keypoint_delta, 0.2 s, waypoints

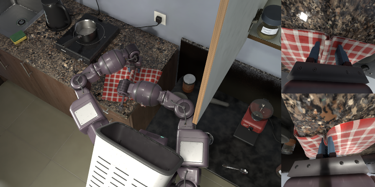R -140 1453 913, 5 94 34, -99 0 14, 4. L -106 1449 1091, 0 100 1, 99 0 -16, 46. Camera 2383, -4 85 53, 100 5 0

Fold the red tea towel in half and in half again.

R500504501496500499504500498 L502501500
